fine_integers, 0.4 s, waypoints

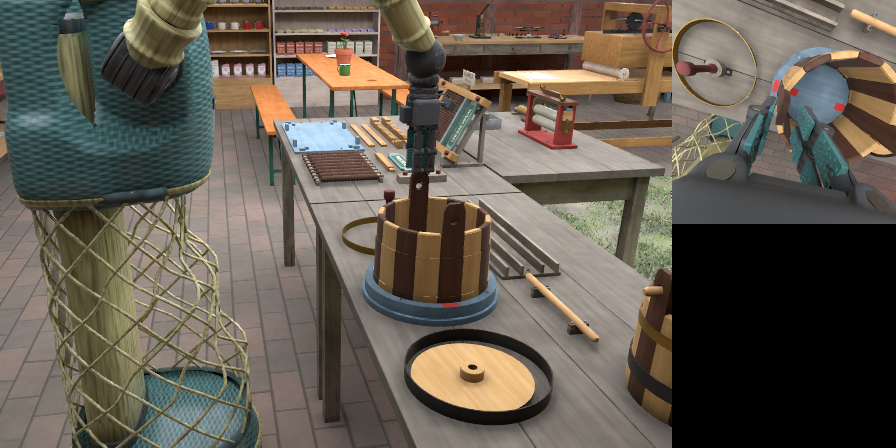R 673 -243 275, 1 0 -100, 10 -100 0, 30. Base. Camera 329 -1619 666, 10 93 -36, 99 -11 1
67271,-24290,27531,31378,1526,92,3025,0,0,0

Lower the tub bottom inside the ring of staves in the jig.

66794,-34744,29359,30523,7270,-38,3025,0,1,-2
